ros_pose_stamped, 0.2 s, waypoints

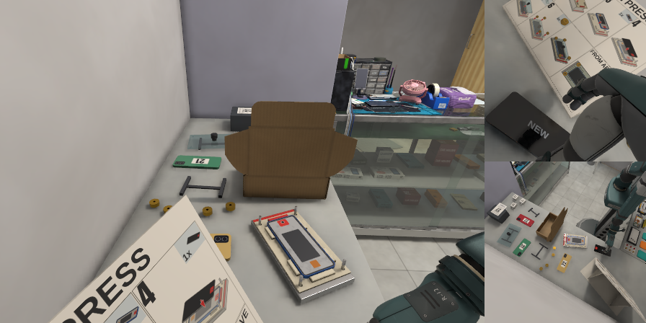R 5 523 65, -6 19 -98, -1 98 19, 81, tips 15 -1 124, 21 95 125, 4 95 125. Base. Camera -132 716 452, 87 -12 -49, -13 -99 1
pose: {position: {x: 0.0053, y: 0.5232, z: 0.0648}, orientation: {x: 0.007, y: -0.995, z: -0.095, w: 0.029}}
gripper: {position: 0.0811}
thumb: {thumb_x: 0.0150, thumb_y: -0.0011, thumb_z: 0.1244}
index: {index_x: 0.0209, index_y: 0.0952, index_z: 0.1251}
middle: {middle_x: 0.0043, middle_y: 0.0949, middle_z: 0.1254}
base: {forward: 0.0000, left: 0.0000, turn_left: 0.000}

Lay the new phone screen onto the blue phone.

pose: {position: {x: 0.0038, y: 0.5388, z: 0.0267}, orientation: {x: 0.010, y: -1.000, z: -0.018, w: 0.022}}
gripper: {position: 0.0818}
thumb: {thumb_x: 0.0146, thumb_y: -0.0017, thumb_z: 0.1243}
index: {index_x: 0.0209, index_y: 0.0955, index_z: 0.1251}
middle: {middle_x: 0.0043, middle_y: 0.0953, middle_z: 0.1254}
